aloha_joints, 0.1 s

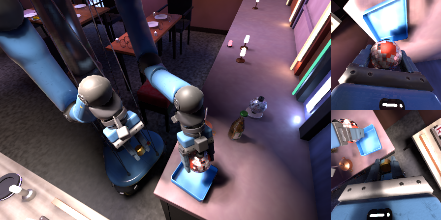R joints -3 9 130 0 -112 -167, 508 -193 209, 44 2 -90, -15 -98 -10, 29. L joints -28 38 71 0 -86 0, 658 -90 151, 34 -18 -92, 47 88 0, 76. Torso joints 800. Base. Camera 733 -319 659, -44 50 -74, 79 61 -5
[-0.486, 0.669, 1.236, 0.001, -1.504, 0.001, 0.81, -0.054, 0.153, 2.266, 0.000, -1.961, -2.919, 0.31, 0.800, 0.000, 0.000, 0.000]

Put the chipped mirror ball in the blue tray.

[-0.487, 0.662, 1.230, 0.001, -1.489, 0.002, 0.74, -0.053, 0.152, 2.266, 0.001, -1.962, -2.920, 0.00, 0.800, 0.000, 0.000, 0.000]
